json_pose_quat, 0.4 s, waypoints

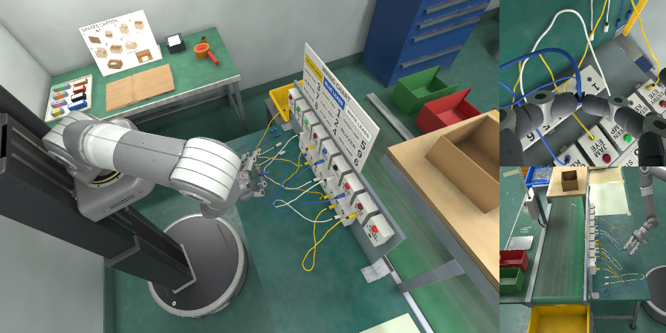R 488 -72 898, 79 33 -51, 10 76 65, 4, tips 0 -18 159, 30 93 177, 0 10 161, -30 93 177. Base. Camera 286 -576 1781, 17 53 -83, 87 -48 -13
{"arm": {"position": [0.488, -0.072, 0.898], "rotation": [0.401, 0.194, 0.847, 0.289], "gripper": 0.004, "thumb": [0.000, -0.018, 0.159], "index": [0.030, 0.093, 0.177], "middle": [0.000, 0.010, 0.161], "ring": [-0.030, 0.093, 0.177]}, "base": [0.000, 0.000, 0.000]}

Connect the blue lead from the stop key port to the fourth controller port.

{"arm": {"position": [0.531, -0.066, 0.893], "rotation": [0.439, 0.314, 0.797, 0.272], "gripper": 0.000, "thumb": [0.000, -0.005, 0.151], "index": [0.030, 0.094, 0.176], "middle": [0.000, -0.010, 0.148], "ring": [-0.030, 0.095, 0.177]}}
